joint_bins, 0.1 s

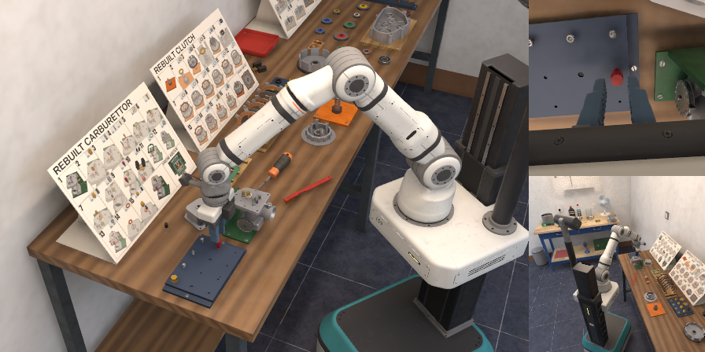R joints 13 35 93 0 52 40, 620 -132 917, 0 0 -100, -80 -60 0, 22. Torso joints 464. Base. Camera 1066 941 2119, -36 -66 -66, -88 47 0

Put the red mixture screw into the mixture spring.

128 129 129 128 127 128 52 128 128 128 128
